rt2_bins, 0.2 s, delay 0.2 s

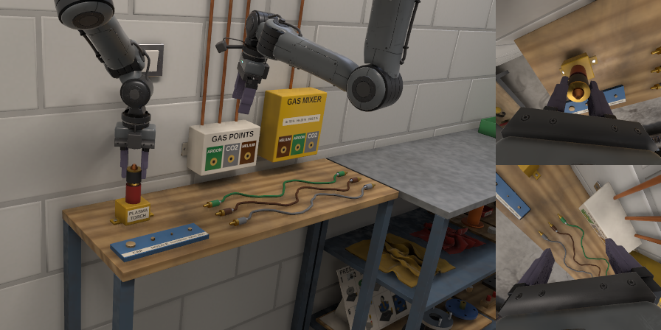R 426 -212 299, 18 6 -98, 87 -47 13, 94. L 457 83 129, 0 0 -100, -52 -86 0, 37. Base. Camera -637 682 636, 70 -62 -35, -63 -77 11

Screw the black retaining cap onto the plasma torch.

0 128 128 128 128 128 128 0 128 128 128 128 128 131 114 128 128 128
